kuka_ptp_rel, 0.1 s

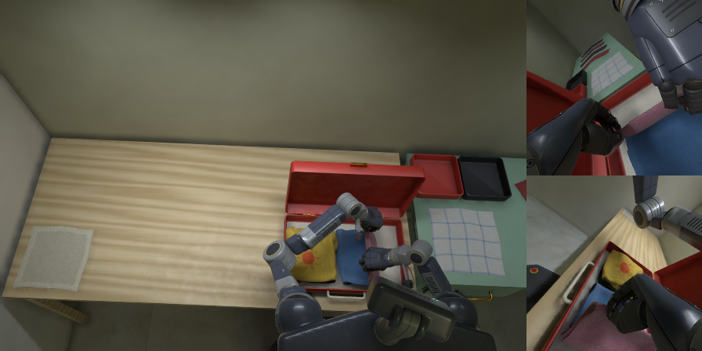R joints 77 34 -92 124 64 -89 -41, 308 -104 901, 0 0 -100, 15 99 0, 1, tips 15 41 123, 20 56 125, 3 57 125, -12 53 122, -28 53 109. L joints 3 54 -58 73 66 -73 -36, 466 -115 900, 0 0 -100, -3 100 0, 0, tips 17 -43 123, 21 -59 126, 4 -54 125, -13 -51 121, -28 -53 109. Torso joints 588. Base. Camera -110 338 2450, 46 -3 -89, -1 -100 3

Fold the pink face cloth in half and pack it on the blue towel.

R: PTP_REL {A1 -0.22, A2 -0.18, A3 -0.21, A4 -0.03, A5 -0.37, A6 0.16, A7 0.19}
R: GRIP(0.0)
L: PTP_REL {A1 0.38, A2 -0.20, A3 -0.03, A4 0.29, A5 -0.01, A6 -0.14, A7 -0.15}
